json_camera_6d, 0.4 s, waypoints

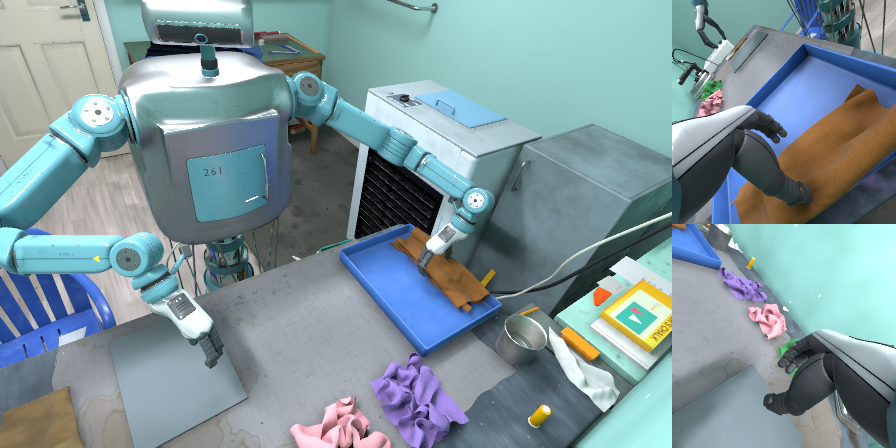R -258 241 743, -2 80 60, 79 38 -48, 45, tips 15 17 124, 21 76 125, 4 77 125. L 285 113 1106, 4 72 69, 85 -39 36, 81, tips 14 4 124, 21 -92 125, 4 -92 125. Base. Camera 814, 9 -77 -64
{"right": {"position": [-0.258, 0.241, 0.743], "rotation": [0.615, -0.461, 0.640, 0.788, 0.382, -0.483], "gripper": 0.045, "thumb": [0.015, 0.017, 0.124], "index": [0.021, 0.076, 0.125], "middle": [0.004, 0.077, 0.125]}, "left": {"position": [0.285, 0.113, 1.106], "rotation": [-0.528, -0.575, 0.625, 0.849, -0.388, 0.360], "gripper": 0.081, "thumb": [0.014, 0.004, 0.124], "index": [0.021, -0.092, 0.125], "middle": [0.004, -0.092, 0.125]}, "base": [0.000, 0.000, 0.000]}

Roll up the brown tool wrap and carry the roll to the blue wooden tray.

{"right": {"position": [-0.257, 0.242, 0.743], "rotation": [0.615, -0.461, 0.640, 0.788, 0.383, -0.482], "gripper": 0.045, "thumb": [0.015, 0.017, 0.124], "index": [0.021, 0.076, 0.125], "middle": [0.004, 0.077, 0.125]}, "left": {"position": [0.281, 0.127, 1.118], "rotation": [-0.528, -0.577, 0.624, 0.849, -0.348, 0.397], "gripper": 0.071, "thumb": [0.016, -0.006, 0.125], "index": [0.021, -0.092, 0.125], "middle": [0.004, -0.092, 0.125]}, "base": [0.000, 0.000, 0.000]}
